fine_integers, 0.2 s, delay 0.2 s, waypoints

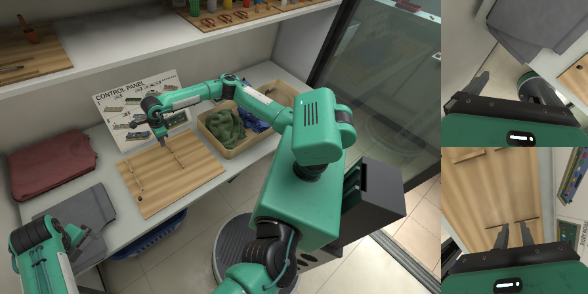R 647 -72 968, -1 0 -100, 84 -54 -1, 26. L 584 444 1020, 1 0 -100, 0 -100 0, 110. Base. Camera 180 417 1752, 20 -59 -78, -91 -40 6
64737,-7218,96835,-27585,-15010,160,2613,58376,44390,102039,31404,-2,120,11000,0,0,0

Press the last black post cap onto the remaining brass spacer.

63510,3112,95111,-27527,-15058,158,2613,58377,44349,102074,31411,1,-15,11000,27,22,8
